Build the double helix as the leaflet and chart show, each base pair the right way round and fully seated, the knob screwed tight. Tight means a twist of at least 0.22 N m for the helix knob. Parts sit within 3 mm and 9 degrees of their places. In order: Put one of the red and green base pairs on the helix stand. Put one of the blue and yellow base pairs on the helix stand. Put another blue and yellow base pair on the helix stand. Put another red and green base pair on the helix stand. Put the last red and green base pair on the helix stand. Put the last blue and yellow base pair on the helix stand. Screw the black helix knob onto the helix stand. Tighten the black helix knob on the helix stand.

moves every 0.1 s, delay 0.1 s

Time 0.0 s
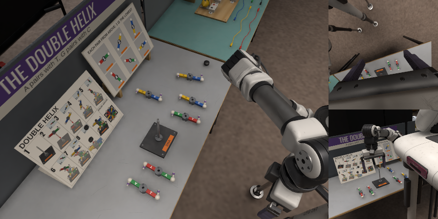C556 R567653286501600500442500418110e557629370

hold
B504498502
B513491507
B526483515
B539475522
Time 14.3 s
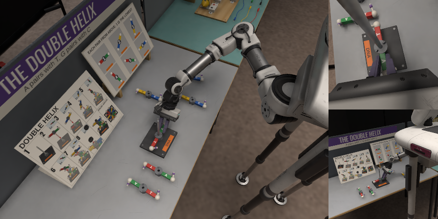C556 R498751386475584452411500545015e586668455

R501475500501499500500
R501461502502492499500
R503455505503484499500
R509467517504475499500
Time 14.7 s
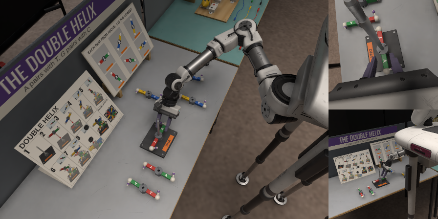C556 R498740386479585452408500540036e587662454

R518485529506469499500
R524501540507466499500
R527508544507465499500
R529512547507465500500e506503501
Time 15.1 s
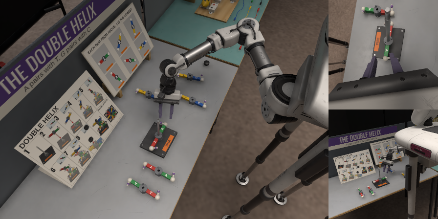C556 R504734396497589454400499505036e589663455

R530513548507465501500e508500501
R530514548507465502500
R530514548507466503500
R529514546506467503500
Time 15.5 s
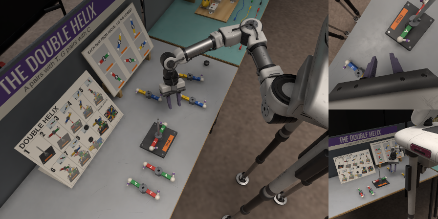C556 R515739415515593466409499458036e593664456

R527512544505468503500
R523511538505472503500
R520509532504477503500
R515507523503483503500
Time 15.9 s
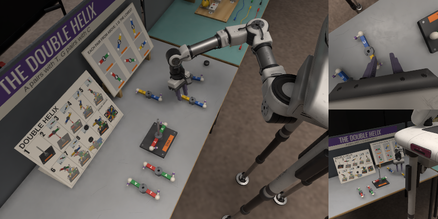C556 R526743432522596481435500424036e600665456

R511505517502488502500
R506503509501494501500
hold
hold
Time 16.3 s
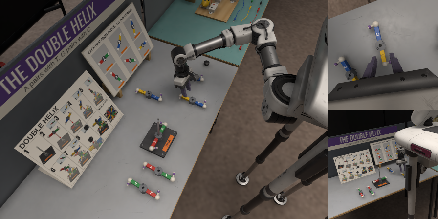C556 R531746439522597487450500413036e605665456

hold
hold
R500506501
R501514502
R501521502
